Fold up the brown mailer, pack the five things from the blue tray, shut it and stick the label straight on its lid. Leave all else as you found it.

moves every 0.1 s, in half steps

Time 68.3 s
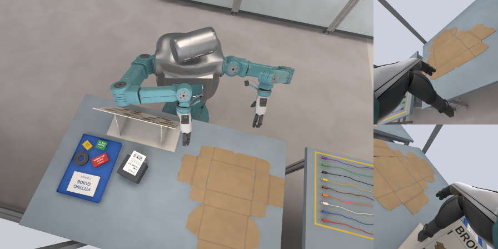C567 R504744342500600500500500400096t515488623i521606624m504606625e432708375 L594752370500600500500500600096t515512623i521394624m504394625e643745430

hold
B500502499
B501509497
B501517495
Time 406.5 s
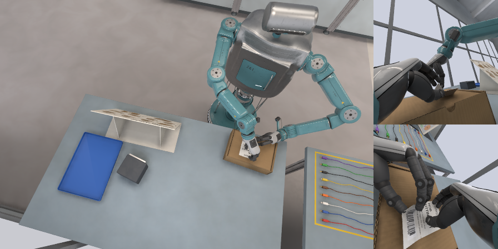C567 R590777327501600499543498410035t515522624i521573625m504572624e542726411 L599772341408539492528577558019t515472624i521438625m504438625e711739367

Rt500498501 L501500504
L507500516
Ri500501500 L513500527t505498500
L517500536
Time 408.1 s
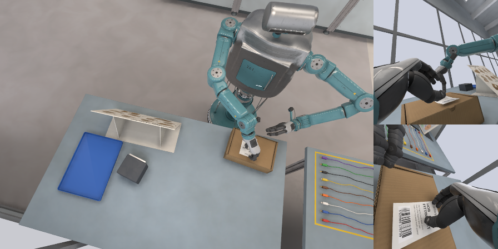C567 R590777327501600499543499410037t517520625i521572625m504572624e542726411 L617764352408539492528577558030t516476624i522431625m504431625e726728378

R494496507 L530496502t500509500i500491500m500491500
R499476516502496502500 L560490506t500514500i500486500m500486500
R508474532500484500500t500499500m500501500 L579484512t500512500
R517484546500474500500t500499500 L585484515
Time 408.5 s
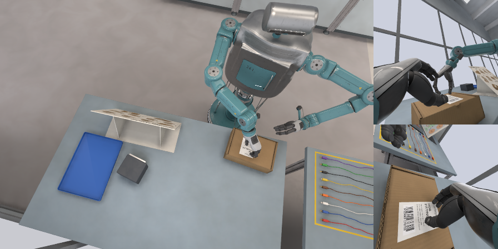C567 R591773332500600500549500413039t515520625i521574625m504574625e538724412 L630761354408539492527577558057t515489624i522417625m504417625e732721385

R518496553500468500500 L581486512
R518502553500466500500 L571488510m500499500
R516508544502472500500 L544492507
R512512533502480498500 L516498503e504496511
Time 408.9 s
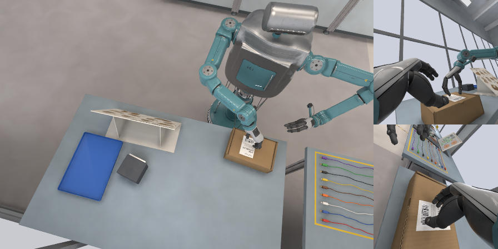C567 R595774342500600499567500426039t515519625i521574625m504574625e532726414 L642759356408539492527577558059t515491624i522416625m504416625e737711394

R508526520502488498500e493510505 Le503504505
R504534511
R501524504
R500510502
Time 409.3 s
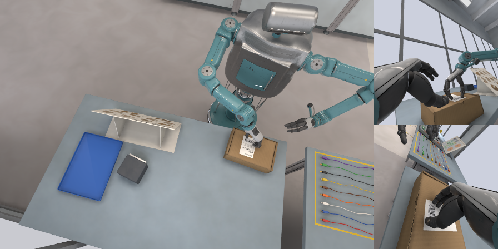C567 R596777344500600499570499428039t515519624i521574625m504574625e531728415 L642759356408539492528577558059t515491624i522416625m504416625e737711394

R500490502i500501500m500501501
R500468502
R498446500
R500446500
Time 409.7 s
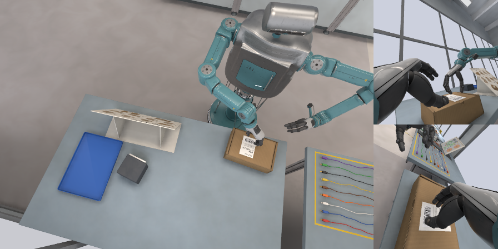C567 R595770344500600500570500428041t515519625i521575625m504575626e530725415 L642759356408539492527577558059t515491624i522416625m504416625e737711394

R500466498
hold
hold
hold
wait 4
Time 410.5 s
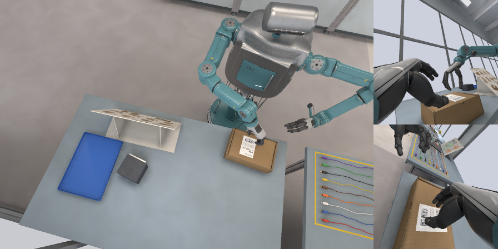C567 R595767344500600500570500428041t515519625i521575625m504575626e531723415 L642759356408539492527577558059t515491624i522416625m504416625e737711394

R482490527500508500500t500495500i500505500m500505500 L511488498t500505500i500495500m500495500
R462478556500516500500t500489500i500511500m500511500 L521474498i500494500
R446468577500522500500t500486500i500513500m500513500e419474549 L524468501
R440466584500524500500e419470557 L524468501
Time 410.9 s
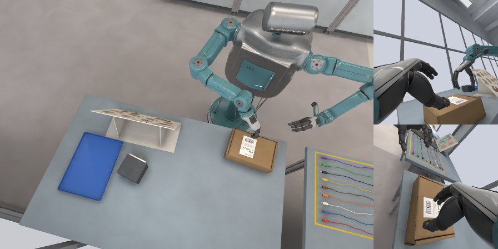C567 R587762356500600499560500420064t515507625i521586625m504587626e519720421 L646754356408539492528577558069t515495624i522411625m504411625e738707398

R439466588500526500500e422472564 L525468499
R439468588502526500500i500502500 L523472499
R445468581502524500500 L515482499
R454472566502520500500
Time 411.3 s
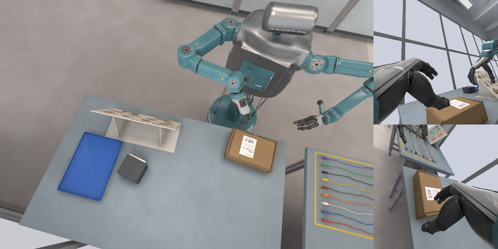C567 R575755374500600499545499411070t515504625i521589625m504589626e504715434 L650749356408539492528577558069t515495624i522411625m504411625e739702403

R472484537
R489496512502504500500
hold
hold
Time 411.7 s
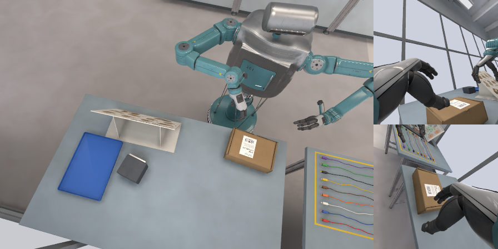C567 R573754377500600499542499409070t515504625i521589625m504589626e501714439 L650749356408539492527577558069t515495624i522411625m504411625e739702403

hold
hold
hold
hold
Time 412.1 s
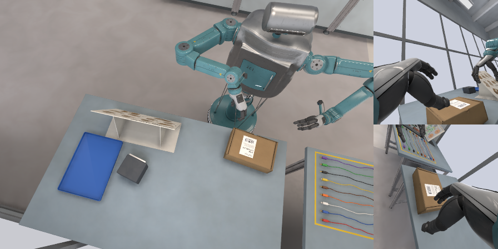C567 R573754377500600500542500409070t515504625i521589625m504589626e501714438 L650749356408539492527577558069t515495624i522411625m504411625e739702403

hold
hold
hold
hold
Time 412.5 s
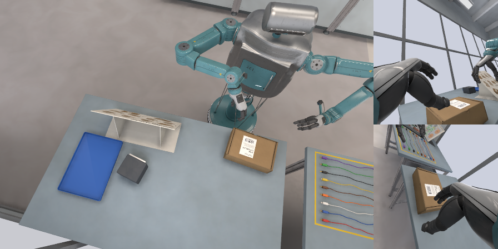C567 R573754377500600500542500409070t515504625i521589625m504589626e501714438 L650749356408539492527577558069t515495624i522411625m504411625e739702403

done
